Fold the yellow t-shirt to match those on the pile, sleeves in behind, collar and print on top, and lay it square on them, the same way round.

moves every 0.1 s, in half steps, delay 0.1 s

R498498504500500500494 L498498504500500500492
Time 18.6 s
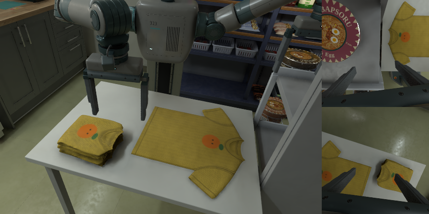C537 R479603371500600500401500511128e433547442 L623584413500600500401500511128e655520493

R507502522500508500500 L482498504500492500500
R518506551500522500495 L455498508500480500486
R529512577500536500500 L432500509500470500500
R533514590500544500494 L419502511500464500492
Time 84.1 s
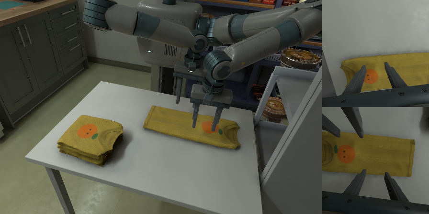C537 R540639436498600492404500529060e460549437 L550639401503600509403501525060e621538421

R543526491 L461524513
R537526490 L466526513
R529526493 L471526512
R521524495 L479524509
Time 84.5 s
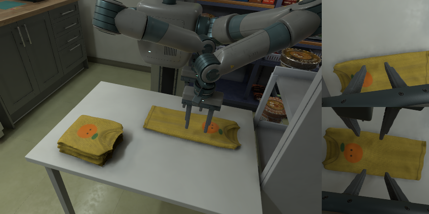C537 R546643434498600492404500527060e467553436 L544643403503600509404500527060e615539417

R515522497 L484520505
R512518499 L488518505
R507516499 L494516503
L495510504
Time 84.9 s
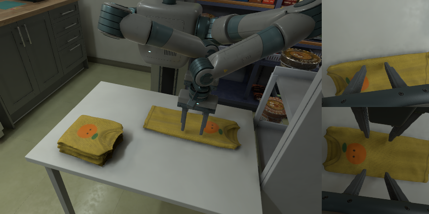C537 R549646433498600492404500527060e469555436 L541647404503600509404500527060e612540416

hold
hold
hold
R498510504 L499510502e501516494
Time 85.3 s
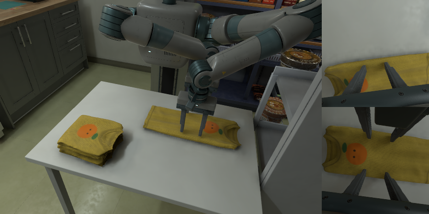C537 R549648433498600492404500527060e470556436 L541648404503600509404500527060e612540415

R499520502497498501500 L497520501497502501500
R499526502 L498524499
R499522502 L498518499
L499510502
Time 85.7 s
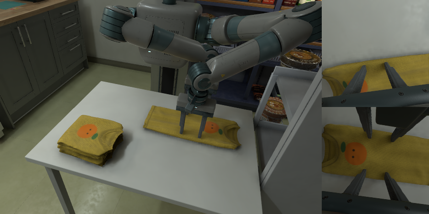C537 R549651433497600491404500527060e470557435 L541651403502600508404500528060e612543414

hold
hold
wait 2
R499500502 L499500502
R499502502 L499504502
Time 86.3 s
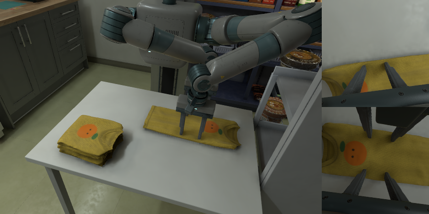C537 R549652433497600491404500526060e471558435 L541652404502600508404500528060e612543414

R499504502 L499506502
R497504501 L498506504
R497504501 L498506504
R499504502500500500494 L500506504500500500494
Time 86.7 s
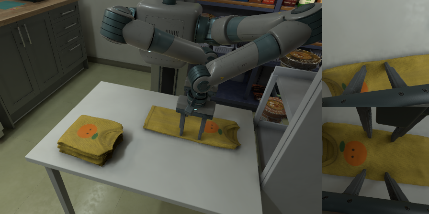C537 R549653433497600491404500526060e471558435 L541653404502600508404500528060e612543414

R502502501 L504504502
R504502500500500500494 L506502501500500500490
R507500499 L507500499
R507502499500500500494 L507502499500500500493
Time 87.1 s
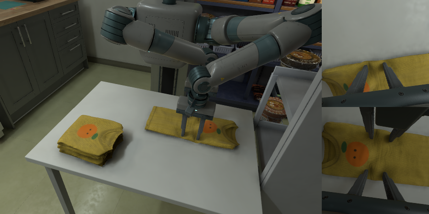C537 R550653433497600491404500526048e471559435 L542653403502600508404500528049e612544414

R507502499 L507502499
R507502499500500500494 L509502500500500500494
R507502499 L509502500
R509502500500500500494 L509504500500500500494
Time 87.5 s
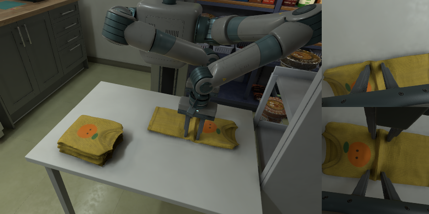C537 R551653432497600491404500527036e472559435 L543654403502600508404500528036e614544414

R509502500 L509504500
R510504498498500499494 L510504498500500500494
R510504498 L510504498
R508504498498500499494 L510504498501500498494
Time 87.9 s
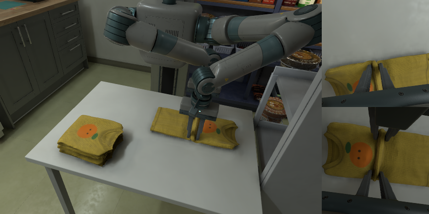C537 R553654432498600491404500527025e474560435 L544654403502600508404500528025e615544415

R507504499500500500500 L510504498
R507504499500500500493 L510504498500500500493
R509504500 L510504498
R510504498500500500493 L509504500500500500493
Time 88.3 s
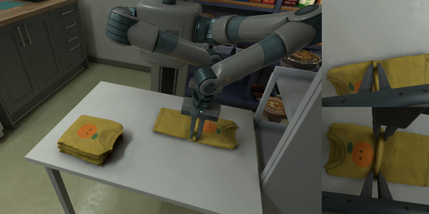C537 R554654432498600491404500527013e475560435 L546654402502600508404500528014e616545415

R510504498500500500493 L509504500501500498493
L507504499
R504502500
hold
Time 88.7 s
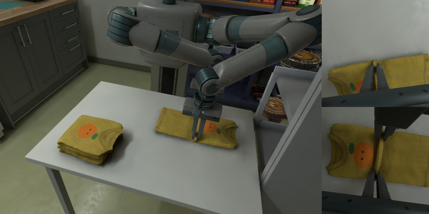C537 R555653431497600491404500527008e476560436 L547654402502600508404500528009e617545416

R502504501
hold
R499504502
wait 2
R499498502 L501496503
R499490502 L501490503500498500500
R499482502 L501482503
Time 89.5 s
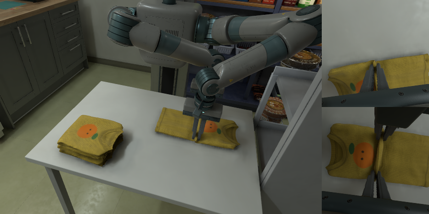C537 R555653431497600491404500527008e476560436 L547653402502600508404500528009e617544416

R498476504 L501474503
R498468504 L498468504
R498464504 L498464504
R498458504 L498458504
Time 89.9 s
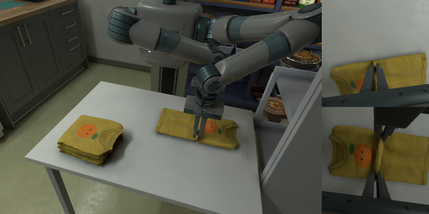C537 R555650431497600491404500527008e476558436 L547650402502600508404500527008e618542417

R499454502 L499452502
R499446502 L499446502
R499442502 L499442502
R498438504 L498438504
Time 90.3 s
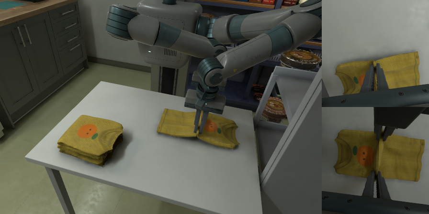C537 R555643431497600491404500527008e475554437 L547643402502600508404500527008e619538420

R498434504 L498434504e508478515
R496432503 L498432504e508478515
R498430504501502498500 L498428504e507478517
R496428503 L498428504e504474518
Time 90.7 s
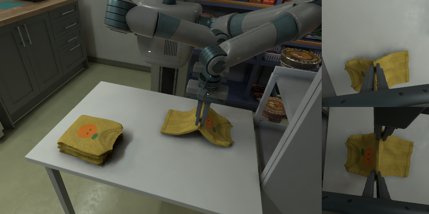C537 R555633431498600491404500527008e473548438 L547633402502600508404500527008e621534423

R498426504 L496426503e504474518
R496426503500500500500 L496426503e502474517
R496428503 L496428503e502476517
R498430504 L498430504e500476516
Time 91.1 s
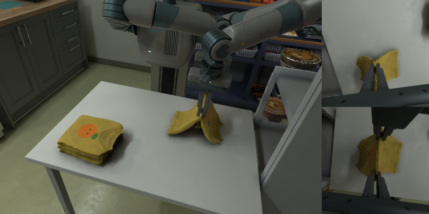C537 R555621431498600492404500527008e472542440 L547621402502600508404500527008e622529426

R496432503 L496432503e499476515
R498434504 L496434503e499478515
R495438504 L495438504e498480512
R495440504 L495440504e496480512
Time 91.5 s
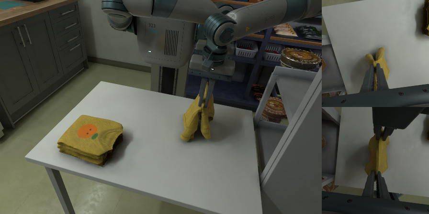C537 R555611431498600492404500527008e471537442 L547611402502600508404500527008e622525429

R494440503 L495440504e496480512
R494442503 L494440503e494480511
R493444505 L494444506e493482510
R493452505 L493450505e491484509
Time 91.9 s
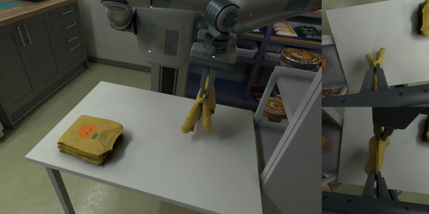C537 R554602432498600492404500527008e471533444 L546602402502600508404500527008e621522431

R493458505 L493458505e492486507
R491466504 L491466504e491490504
R491474504 L491474504e490492502
R493482505 L493482505e494496499
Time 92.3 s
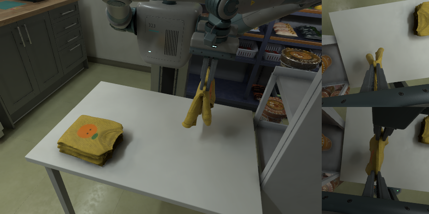C537 R553596432498600492404500527008e470530446 L545595403502600508404500527008e620519433

R495490504
hold
hold
hold
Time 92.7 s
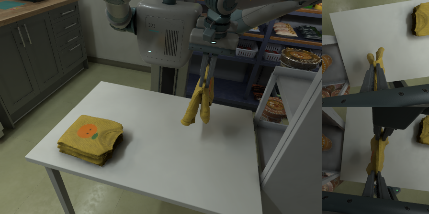C537 R552594432498600492404500527008e469530446 L544594403502600508404500527008e620519433

hold
hold
hold
hold
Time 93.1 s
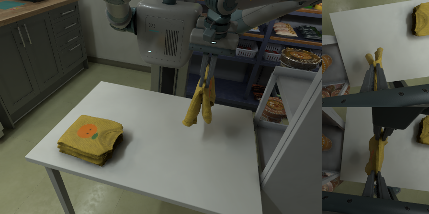C537 R552594432498600492404500527008e469530446 L544594403502600508404500527008e620519433

hold
hold
hold
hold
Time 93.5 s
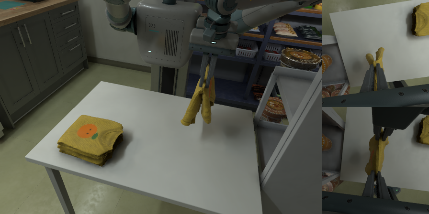C537 R552594432498600492404500527008e469530446 L544594403502600508404500527008e620519433

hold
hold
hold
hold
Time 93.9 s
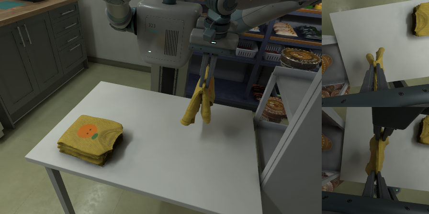C537 R552594432498600492404500527008e469530446 L544594403502600508404500527008e620519433

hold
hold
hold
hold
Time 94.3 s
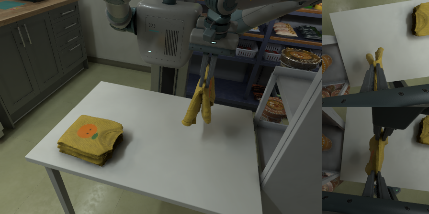C537 R552594432498600492404500527008e469530446 L544594403502600508404500527008e620519433

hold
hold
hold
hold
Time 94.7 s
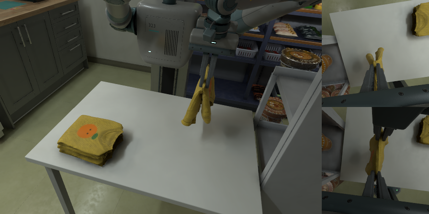C537 R552594432498600492404500527008e469530446 L544594403502600508404500527008e620519433

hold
B501501497
B503503487
B507507473
B511511459
B515514446
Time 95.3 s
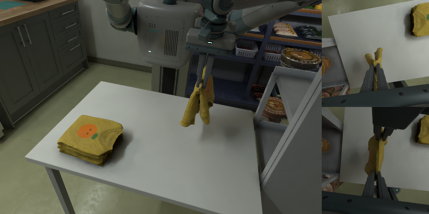C537 R548594429497600491405500532008e465530446 L539594400502600508405500532008e614519423

B517516436
B519518429
L497496505498500499500 B521519425
B521520422
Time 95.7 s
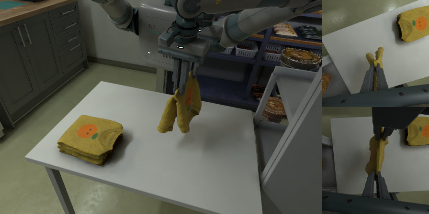C537 R531594416496600492413500550008e452530449 L516594389504600508413500549007e593519397

B521519424
B519518428
B518516435
B515514445
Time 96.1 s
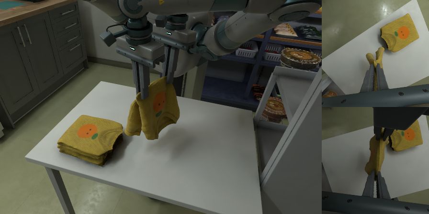C537 R509594405494600494426500567008e439530456 L489594383506600506425500567007e566519375

B512511457
B507508471
B503504485
hold
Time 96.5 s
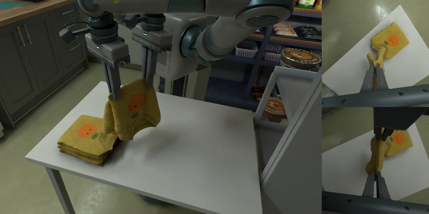C537 R496594402494600494434500575008e434529459 L474594382506600505433500575007e553519367

hold
hold
hold
hold
